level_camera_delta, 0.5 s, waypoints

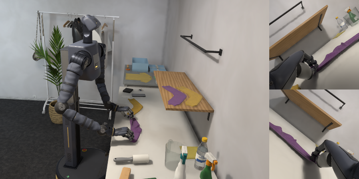R 23 909 1424, 63 77 13, 75 -64 16, 0, tips 6 55 118, 21 44 122, 5 62 129, -13 49 122, -28 51 109. L 23 909 1731, 63 77 -13, -75 64 15, 0, tips 14 -47 121, 24 -55 125, 4 -56 125, -13 -51 122, -27 -52 109. Base. Camera 1042, 2 35 94, 100 -6 0

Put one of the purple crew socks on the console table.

R498501501500500500500t512518490i499492496m500484492r500501500l500501500 L497501500500500500500t505477487i496517492m501509496r500500500l500499500 B500500500
